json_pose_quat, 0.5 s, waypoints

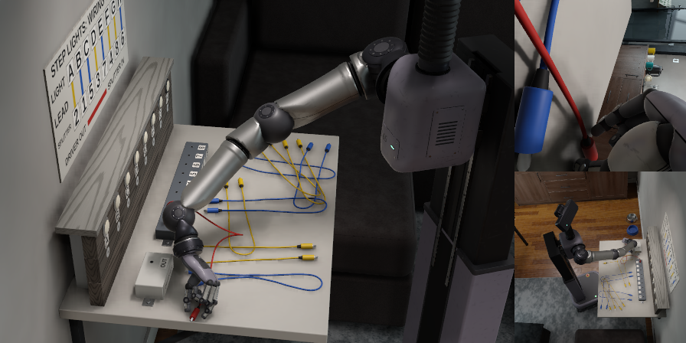R 555 71 11, 41 47 -79, -71 70 5, 15, tips 10 20 104, 13 60 106, 5 37 62, -9 34 55. Base. Camera 782 1289 1213, -23 -79 -57, -96 27 2
{"arm": {"position": [0.555, 0.071, 0.011], "rotation": [0.292, -0.359, 0.874, 0.147], "gripper": 0.015, "thumb": [0.010, 0.020, 0.104], "index": [0.013, 0.060, 0.106], "middle": [0.005, 0.037, 0.062], "ring": [-0.009, 0.034, 0.055]}, "base": [0.000, 0.000, 0.000]}

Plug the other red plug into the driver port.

{"arm": {"position": [0.555, 0.072, 0.007], "rotation": [0.290, -0.359, 0.875, 0.147], "gripper": 0.000, "thumb": [0.013, 0.025, 0.104], "index": [0.013, 0.053, 0.105], "ring": [-0.009, 0.033, 0.055]}}
